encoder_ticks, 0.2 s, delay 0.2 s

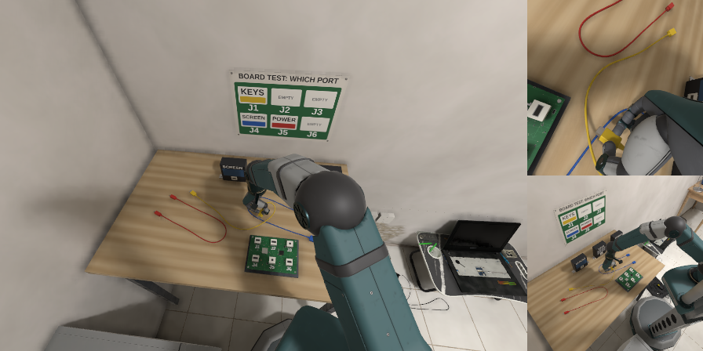R joints -62 49 86 39 -40, 326 479 50, 17 -51 -84, -14 83 -53, 5, tips 21 32 107, 18 59 109, 6 45 62. Torso joints 686. Base. Head 38 51. Camera 0 220 783, 50 39 -77, 61 -79 0
1342,2608,3027,2486,1588,5,21,32,107,18,59,109,6,45,62,686,0,0,2048,2480,2623

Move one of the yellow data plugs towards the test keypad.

1417,2713,2840,2757,1229,0,22,45,100,21,45,101,7,44,63,686,0,0,2048,2479,2623
